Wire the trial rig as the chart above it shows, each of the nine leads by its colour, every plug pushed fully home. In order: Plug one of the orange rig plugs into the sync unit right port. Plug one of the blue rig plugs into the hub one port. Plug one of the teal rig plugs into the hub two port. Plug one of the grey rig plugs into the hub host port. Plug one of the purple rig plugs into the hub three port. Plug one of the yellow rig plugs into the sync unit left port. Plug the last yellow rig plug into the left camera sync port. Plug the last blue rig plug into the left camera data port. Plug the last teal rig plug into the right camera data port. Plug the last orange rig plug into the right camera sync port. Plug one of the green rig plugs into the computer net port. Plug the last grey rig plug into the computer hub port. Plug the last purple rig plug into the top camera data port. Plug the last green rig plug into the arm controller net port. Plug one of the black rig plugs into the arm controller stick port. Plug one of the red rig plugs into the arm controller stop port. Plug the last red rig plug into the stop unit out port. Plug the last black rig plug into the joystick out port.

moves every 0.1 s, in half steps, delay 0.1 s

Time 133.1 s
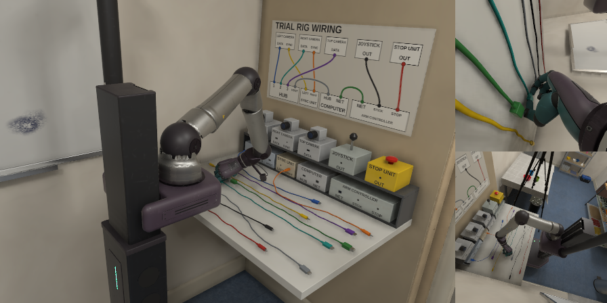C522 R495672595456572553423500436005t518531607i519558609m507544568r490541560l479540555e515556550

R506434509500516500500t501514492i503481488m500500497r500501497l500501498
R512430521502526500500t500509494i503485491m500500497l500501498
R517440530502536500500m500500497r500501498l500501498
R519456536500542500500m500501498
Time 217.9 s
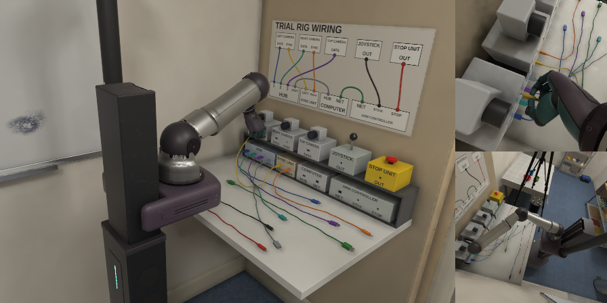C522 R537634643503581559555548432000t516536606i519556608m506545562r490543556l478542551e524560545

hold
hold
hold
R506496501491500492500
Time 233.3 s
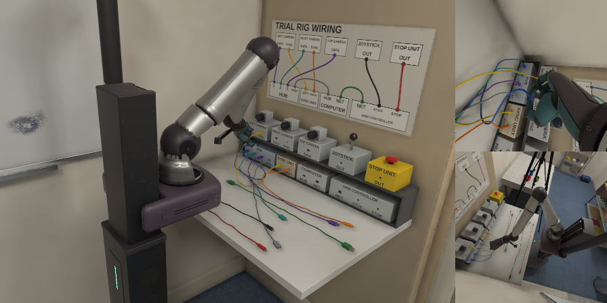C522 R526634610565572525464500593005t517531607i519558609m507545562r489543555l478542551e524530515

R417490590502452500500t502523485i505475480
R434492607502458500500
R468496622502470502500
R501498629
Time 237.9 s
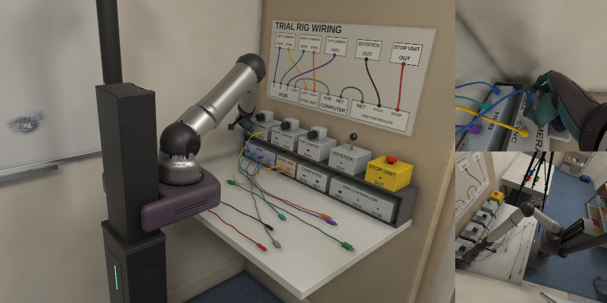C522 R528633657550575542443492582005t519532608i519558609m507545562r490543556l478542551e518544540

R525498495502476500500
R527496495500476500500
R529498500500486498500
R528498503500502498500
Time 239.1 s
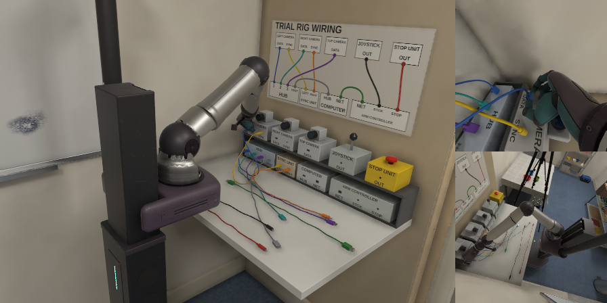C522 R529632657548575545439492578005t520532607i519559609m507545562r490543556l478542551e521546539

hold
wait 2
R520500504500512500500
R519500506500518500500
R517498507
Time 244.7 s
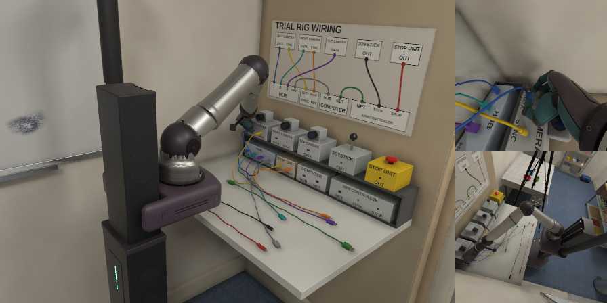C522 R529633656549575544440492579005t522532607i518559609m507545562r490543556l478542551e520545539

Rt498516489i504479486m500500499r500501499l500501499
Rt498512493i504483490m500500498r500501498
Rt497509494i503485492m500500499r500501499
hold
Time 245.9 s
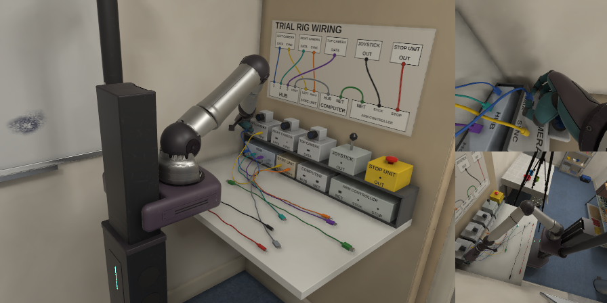C522 R527633655549575544440492579005t520532607i518559610m507545562r490544556l478543551e521545538

hold
R497498495
hold
hold
hold
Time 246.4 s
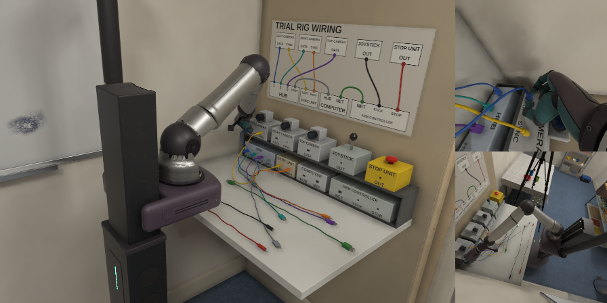C522 R526633655549575544440492579005t520532607i518559610m507545562r490544556l478543551e521544538

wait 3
R502498500494494499500
R504498503488488498500
R505496505485484495500
R505496505485484495500
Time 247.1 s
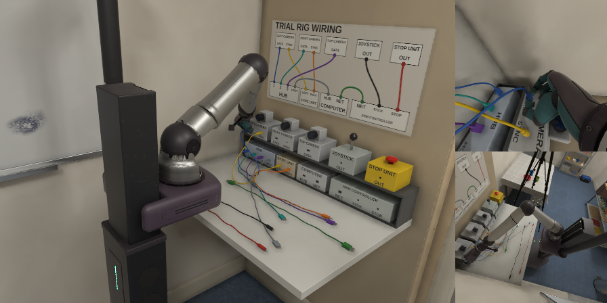C522 R526633655548576544438494578005t520532607i518559610m507545562r490544556l478543551e519543539

R507494505489488496500
R507496504
R507496504
R508498502
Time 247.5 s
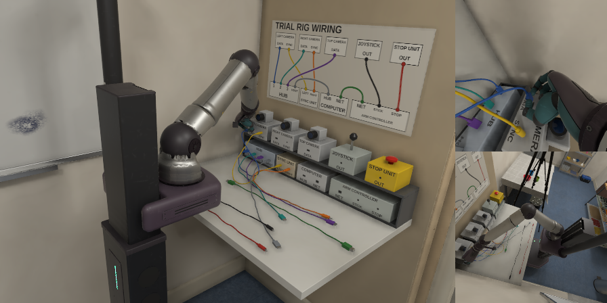C522 R527633656547578542432501573005t520532607i518559610m507545562r490544556l478543551e512541543

R508498502
R508498502t500510494i503486491l500499500
R510498502
R510498502t501513493i504484490m500500501
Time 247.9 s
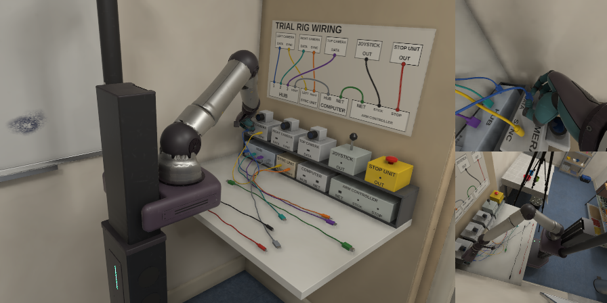C522 R528633657546578542432501573005t520532607i518559610m507545562r490544556l478542551e512542543

Rt500515491i504482488
Rt500518490i505480487
Rt500520488i505478485
Rt500522486i506476483
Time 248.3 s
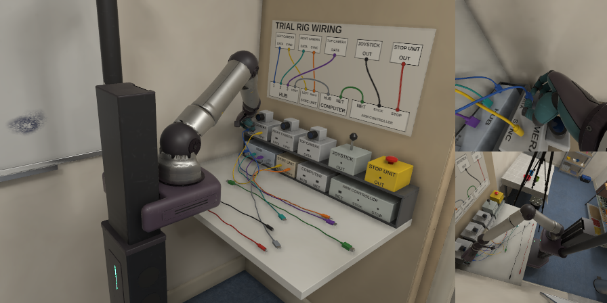C522 R529633657546578542432501573005t522532607i518559609m507546563r490544556l478542551e512542544

Rt500523485i506476482
hold
hold
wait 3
R508498502500508500500
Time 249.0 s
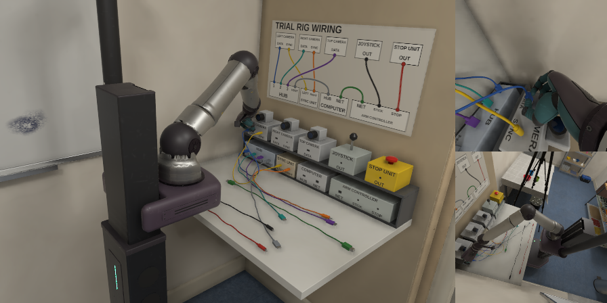C522 R529633657546578542432501573005t522532607i518558609m507546563r490544556l478542551e512542544

R510498502500516500500
R511498504
R514498503500508500500
R518498500500490500500
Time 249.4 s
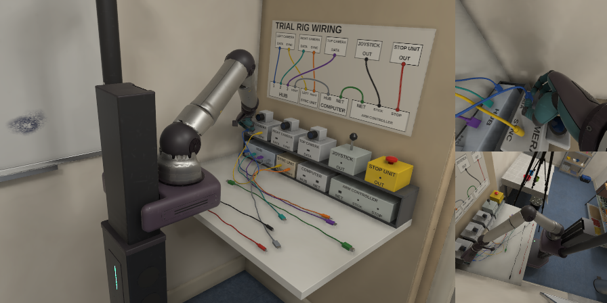C522 R529633657548579539436501577005t522532607i518558609m507546563r490544556l478542551e510542545

R523498496500476498500
R525498497502476498500
R527498499
R526500503502502498500
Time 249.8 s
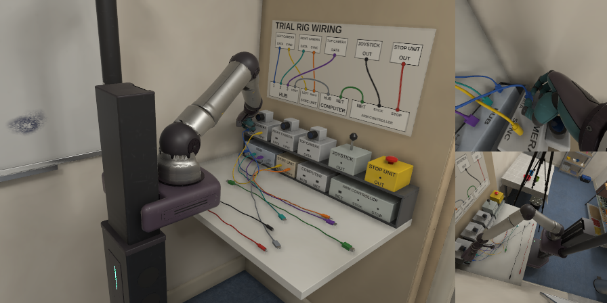C522 R529633657544579543428502570005t523533606i518559610m507546563r490544556l478542551e513543544

R523500507500512498500
R523500507500514498500
hold
Rt498522486i506475481
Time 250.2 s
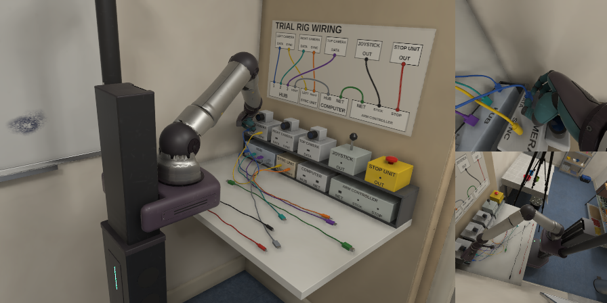C522 R529633657545579542431502572005t523533606i518559610m507546563r490544556l478542551e513544544

hold
hold
R522500504502510500500
R521500506502518498500
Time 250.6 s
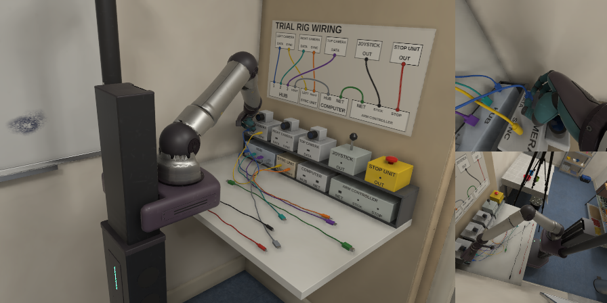C522 R530633657546579541431502573005t523533606i518559610m507546563r490544556l478542551e512543544

hold
R524500505500510498500
R523500498500492500500
R524500494500476500500
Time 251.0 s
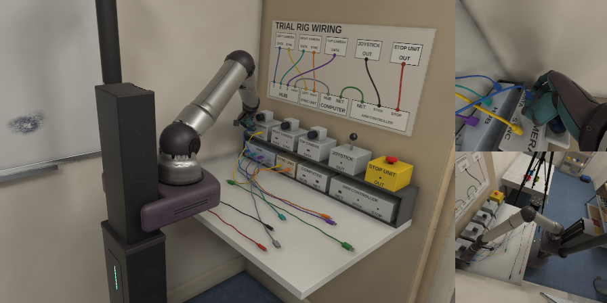C522 R530632658548579539436502577005t523533607i518559610m507546563r490544556l478542551e510543546

R524500494502476498500
R521500496502486498500
R519500498502502498500
R518500502500512498500
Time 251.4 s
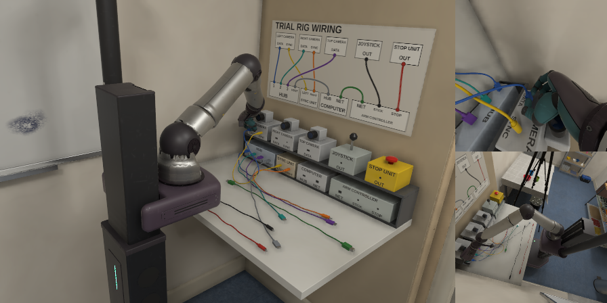C522 R530632658543579544428501569004t523533606i518559610m507546563r490544556l478542551e515545543

R516500501500514498500
hold
hold
R518500500
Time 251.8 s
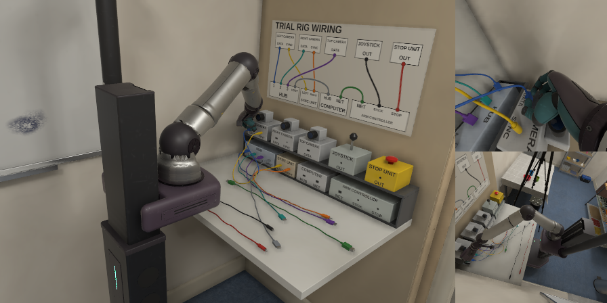C522 R530632658546578542431502573005t523533607i518559610m507546563r490544556l478542551e513544544

hold
hold
R518500502
R520500504
R519500506
R521500506
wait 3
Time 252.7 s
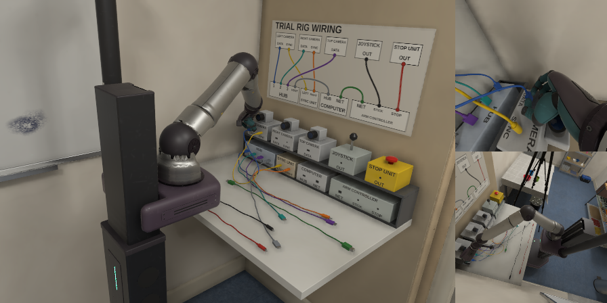C522 R530632658546579541431502573005t523533606i518559609m507546563r490544556l478542551e512544545

R514498503
R506498501t498517490i504480487
R498498500t499506497i501492496
R493496496t500499500i500501500
R493496496t500497500i499503500
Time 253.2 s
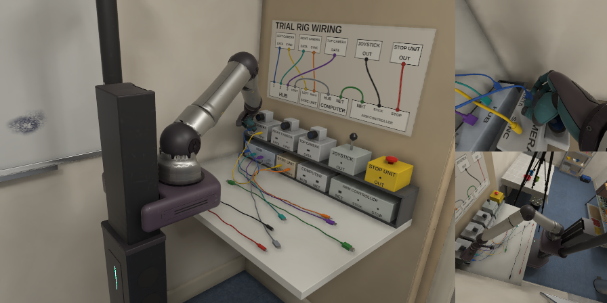C522 R530632658547578541432502573005t523532607i518559610m507546563r490544556l478542551e512544544

Rt500495500i499505500
Rt497493501i499508499m500499505r500498504l501499504
R494496497t495495500i500505499m500498507r500497506l500499503
R492488490t496500500i500502499m500498507r500499504l501498506
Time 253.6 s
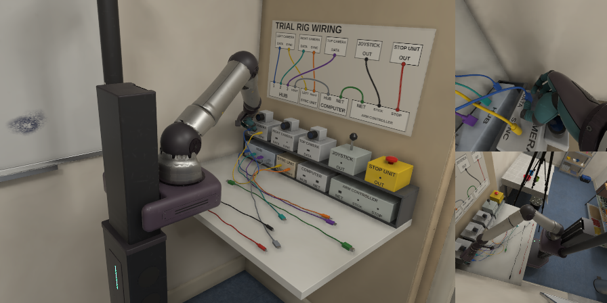C522 R530632658547578541432502573014t521526607i517566609m507545565r490542558l478541552e512543544

R485478483t497503499m500500506r500499505l500499503
R478464469500504500500i500499499m500500504r500499505
R475458452500510500500m500500503l500500502
R480460425500522500500r500500502
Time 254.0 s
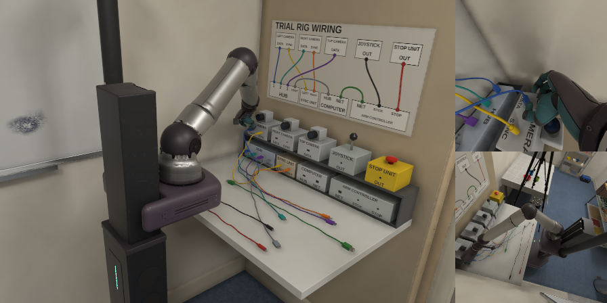C522 R527629656547578541433502574012t518528606i517566608m507544573r490540564l478540556e511540543

R489472398500532498500r500500501
R505488381500542498500l501500502
R516504375500548498500t500497500i500503500
R524514376498552498500e463450462
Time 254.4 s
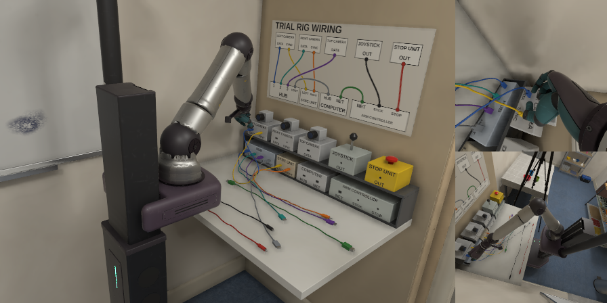C522 R526625640554578533446502584011t517528606i517566608m507543574r490540566l479539559e506528534

R528520377499552496500e461458470
R530522378499554496500e462464476
R531522376499554496500e463470479
R530522378499554496500
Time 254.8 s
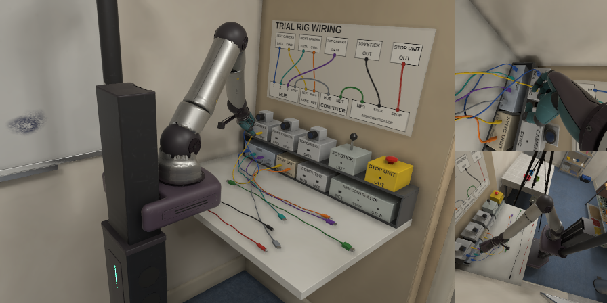C522 R530628621562577516472502596015t517526606i517569608m507543574r490540566l479539559e501521528

R530522378499552496500
R530522378498552498500
R532522378498552498500
R532522378498554498500
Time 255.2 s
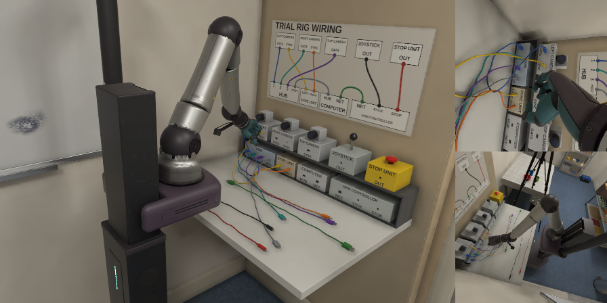C522 R535631601565576498501503600015t517525606i517569608m507543574r490540566l479539559e497517525

R532522380499554496500
R532522380499554496500
R532522380499552496500
R532522378499552496500e510502500
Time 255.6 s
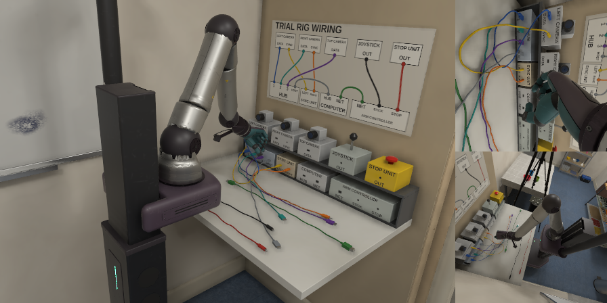C522 R540635581563575479529503596015t517525606i517569608m507543574r490540566l479539559e495516524

R534522378499552496500
R534522378498552498500
R534522380498552498500
R534522378498552498500
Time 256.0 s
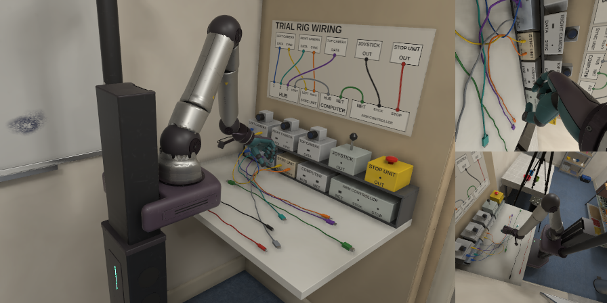C522 R545639562555574462555502583015t517525606i517569608m507543574r490540566l479539559e496516524

R534522378499554496500
R534522376499554496500
R534526378499552496500
R533540382499550496500
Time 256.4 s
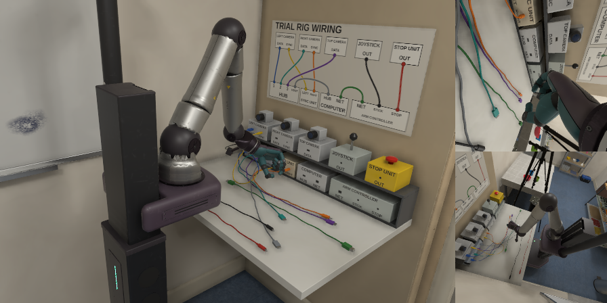C522 R550642542543573447577501564015t517525606i517569608m507543574r490540566l479539559e499518524

R529556392498546498500
R522568417500536498500
R515572446500524498500
R506564471
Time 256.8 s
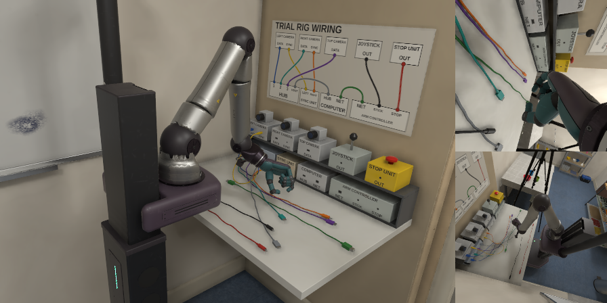C522 R554651526530572438590500544015t517525606i517569608m507543574r490540566l479539559e507524528

R503554486
R500536492
hold
hold
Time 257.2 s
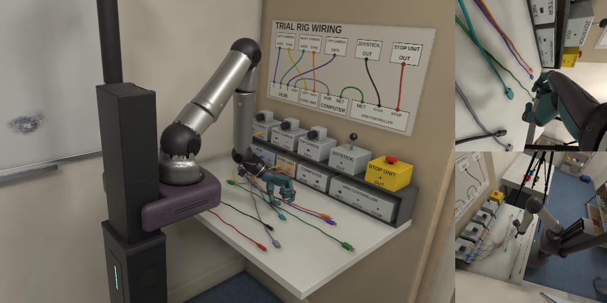C522 R555659524529572437591500541015t517525606i517569608m507543574r490540566l479539559e513532533

hold
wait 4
R498514502500502500500
R495530503
R495546507500504500500
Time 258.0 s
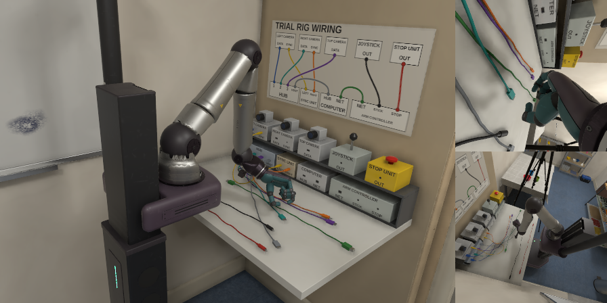C522 R554660524529572437591500541015t517525606i517569608m507543574r490540566l479539559e513533534

R493552507
R495548505
R495540503500502500500
R498530502
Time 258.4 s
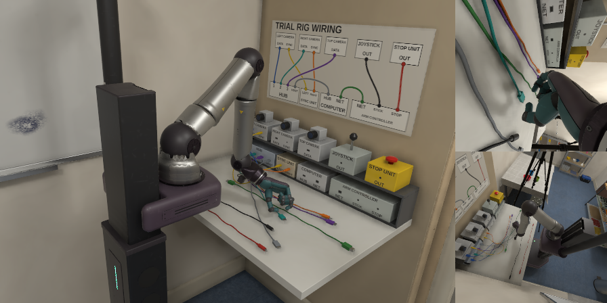C522 R554668525527572436592500539015t517525606i517569608m507543574r490540566l479539559e516541539

R498524500
R498518498
R500514498
hold
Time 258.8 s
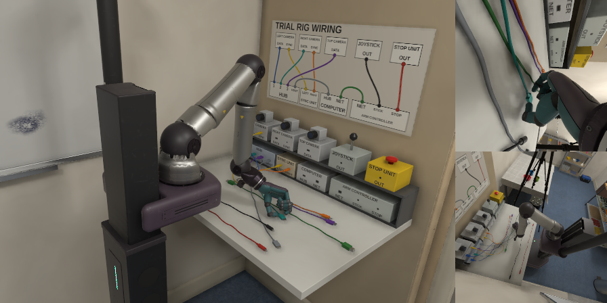C522 R553672525527572436592500539015t517525606i517569608m507543574r490540566l479539559e517545542

hold
hold
Rt500505500i500495500
hold
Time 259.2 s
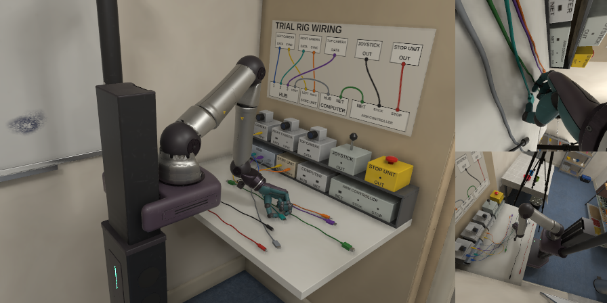C522 R553673525527572436592500539015t517526606i517569607m507543574r490540566l479539559e518546542

hold
Ri501495500
hold
Rt501501500i501495500
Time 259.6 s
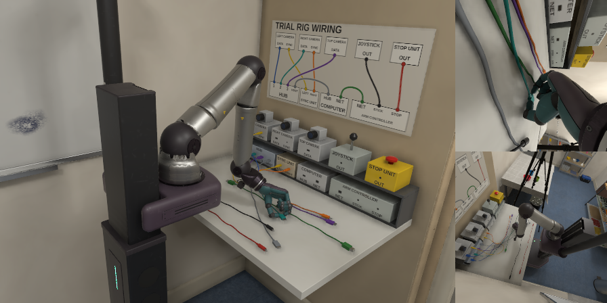C522 R554673526527572436592500539008t517530606i518563607m507543574r490540566l479539559e518546542

Rt500502500i500496500
Rt500503500i500496500
Rt501500500i500499500
Rt501502499i501497499m500500499r500500499l500500499
Rt501504498i501495498m500500497r500500497l500500497
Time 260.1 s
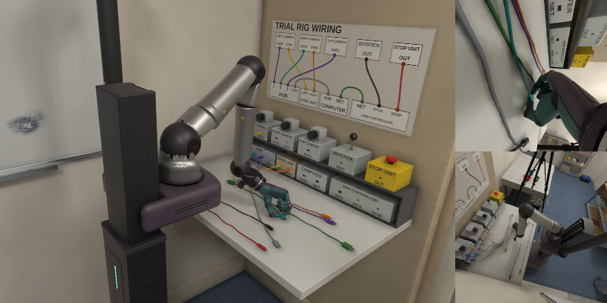C522 R554673526527572436592500539005t517532606i518561608m507543574r490540566l479539559e518546542

Rt501505498
Rt501506498i501493498m500500497r500500497
Rm500500497r500500497l501501498
Rm500500497l501501498
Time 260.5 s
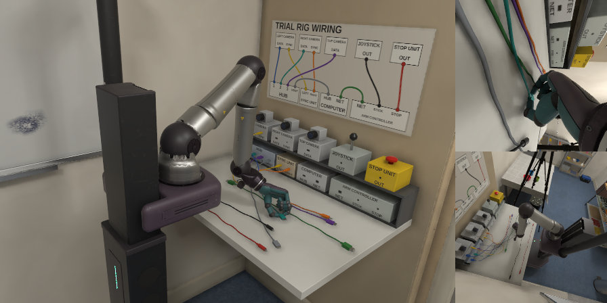C522 R554673526527572436592500539005t517532606i518561607m507543571r490540563l479539557e518546542

Rm500500497r500500497l501501498
Ri501493497m500500497r500500497l500500498
hold
Rm500500497r500501497l500500498
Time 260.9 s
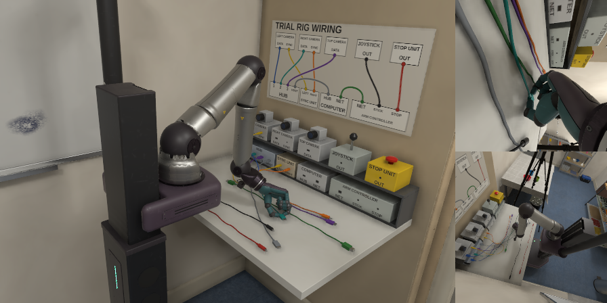C522 R554673526527572436592500539004t517532606i518560608m507543567r490540560l479541554e518546542

hold
hold
Rm500501499r499501499l500501499
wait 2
R496492497t501511495i502488494m500500501r500501500
R494480501t502519489i504481488r500501501l500500501
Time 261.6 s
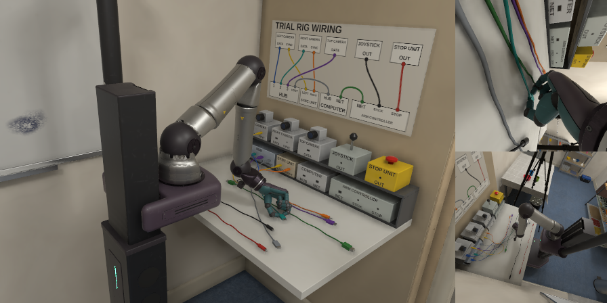C522 R554673526527572436592500539005t517532606i518560608m507544563r490542557l478541552e518546542

R491462504t503523486i505478485r500501500l501500500e490464480
R488444510t502520488i504480487m500501499r500501499l500500499e481448472
R487422514t502516492i503484491m500501498r500501498l500501498e467428461
R482404519t501512494i502488493
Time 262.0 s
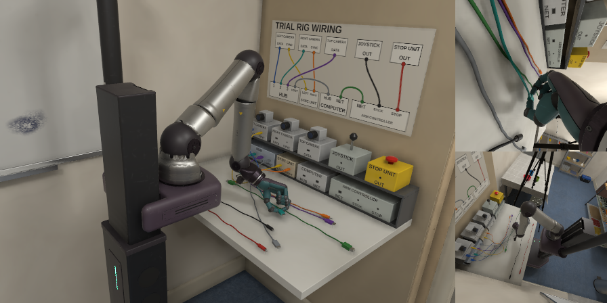C522 R552667527527572436592500539005t517532607i519560608m507545564r490543556l478542551e516541540

R479384526500498500500
R473374531500494500500
R471382543500482500500t501513493i503487492
R470400551500470500500t501516492i503485491l500499501
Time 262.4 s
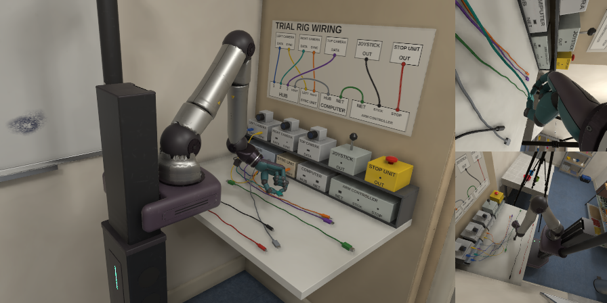C522 R549649531528572437591500540005t517532607i518560608m507545562r490543555l478542550e507526531

R472430558500458500500t502518490i503483489
R477456557500452500500t502513493i501486491
R481476555500450500500t502511495i500488493l501500500
R482486551500450500500
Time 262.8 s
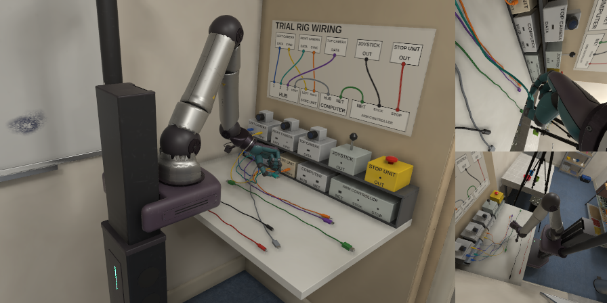C522 R545638541542572444580500560005t517533607i519560608m507545562r490543555l478542551e497516522

R482492551500450500500
R482494549500448500500t502513493i503487492
R484494552500448500500t501512494
R484494550500448500500t501513493
